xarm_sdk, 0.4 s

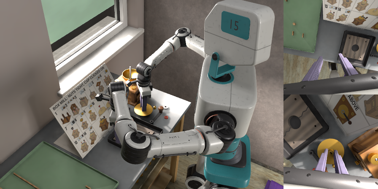R 431 -211 51, 0 1 -100, 47 -88 0, 23. L 450 139 198, 0 0 -100, 5 -100 0, 61. Base. Camera 139 1009 1215, 18 -74 -65, -97 -24 0
right.set_servo_cartesian([431.0, -211.0, 50.7, -179.8, -0.3, 28.3])
right.set_gripper_position(151)
left.set_servo_cartesian([450.0, 139.0, 197.5, 179.9, 0.1, 3.1])
left.set_gripper_position(404)
base.move(0.0, 0.0, 0.0)

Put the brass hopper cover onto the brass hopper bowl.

right.set_servo_cartesian([430.9, -212.2, 144.9, -179.9, -0.5, 39.1])
right.set_gripper_position(3)
left.set_servo_cartesian([449.7, 139.2, 197.4, 179.9, 0.1, 3.1])
